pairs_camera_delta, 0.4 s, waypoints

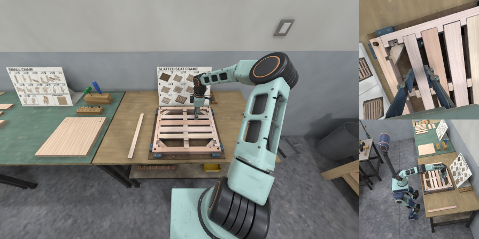R 116 -31 859, 0 65 76, 1 76 -65, 33. Base. Head 0 49. Camera 688, 0 -66 -75

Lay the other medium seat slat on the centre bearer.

position x=+0 y=+2 z=+2 rotation rx=+0.0 ry=+0.4 rz=-0.3 grip=+15 | base forward=+0 left=+0 turn_left=+0.0 | head pan=+0.0 tilt=-0.1
